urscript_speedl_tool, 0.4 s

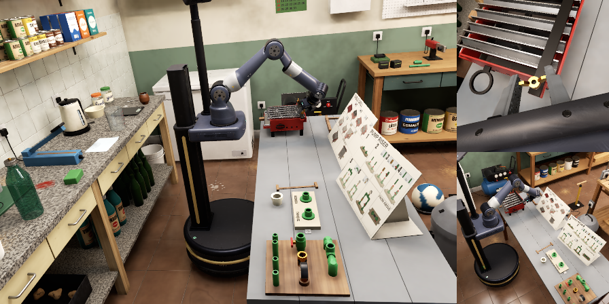R 365 745 1974, -32 71 63, 89 0 46, 35. Base. Camera 914, -5 44 90, 99 10 0

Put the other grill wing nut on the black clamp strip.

speedl(in_tool([-0.004, -0.003, 0.004, 0.00, 0.00, 0.00]), a=5)
rq_move(254)
set_base([0.000, 0.000, 0.000])
